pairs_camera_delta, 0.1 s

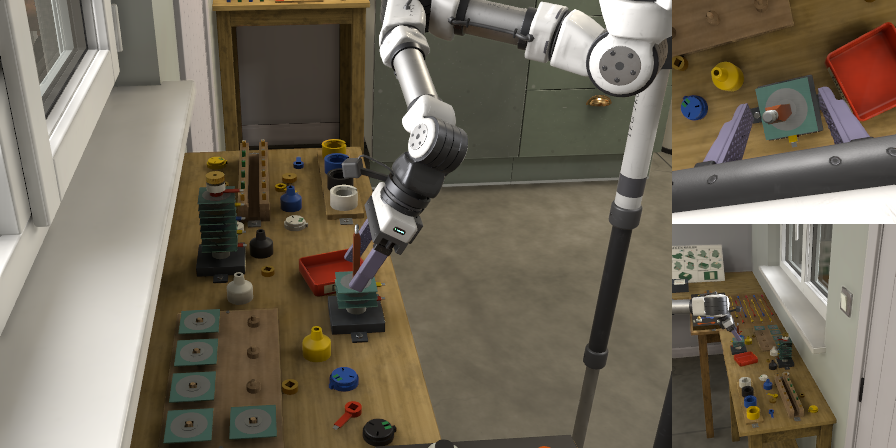R 30 65 1229, -49 78 39, -7 -48 87, 68. Base. Camera 737, 0 -88 -48

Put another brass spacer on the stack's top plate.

position x=+0 y=-41 z=-22 rotation rx=+0.0 ry=+0.0 rz=-0.1
